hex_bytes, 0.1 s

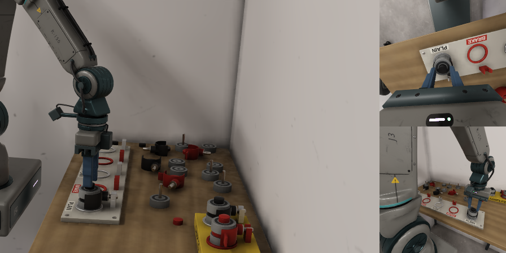R -192 460 1261, 1 100 -1, 10 1 100, 34. Camera 543, 2 24 97, 100 -8 0

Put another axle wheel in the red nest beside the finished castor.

7CF817728800800800AFD
